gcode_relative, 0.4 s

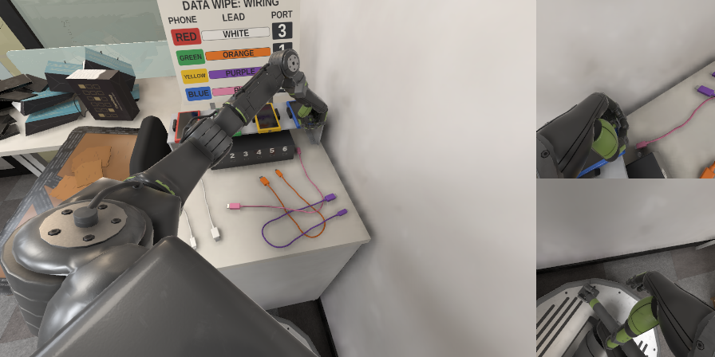R 43 -219 411, 12 57 -81, 9 -82 -57, 96, tips 15 -12 123, 21 106 124, 4 106 125, -13 107 122, -28 104 102. L 626 279 990, -10 -2 -99, -73 68 7, 0, tips 11 -40 107, 21 -43 101, 6 -43 74, -10 -40 66, -21 -39 59. Base. Head 37 50. Camera 84 47 1433, 51 38 -77, 60 -80 0

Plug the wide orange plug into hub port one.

T2 G91 G1 X-49.9 Y-19.3 Z21.3 A1.2 B-5.1 C3.0 S0.0
